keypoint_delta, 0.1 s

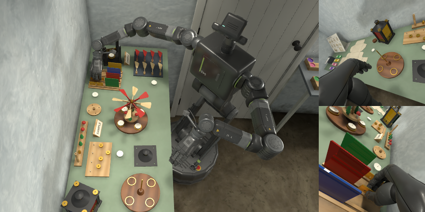R -251 1476 1246, 0 100 0, -5 0 -100, 2, tips 15 38 125, 21 55 126, 4 57 125, -12 56 122, -28 56 110. L 226 1235 600, 0 100 0, 74 0 68, 96, tips 15 12 123, 21 -106 124, 4 -106 125, -13 -107 122, -28 -104 102. Base. Camera 1521, 8 81 57, 99 -10 0

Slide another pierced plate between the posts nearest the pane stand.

R500500500500500495501500504t500503499i500496499m500495500r500495500l500498500 L500500500500500500500500500 B500500500
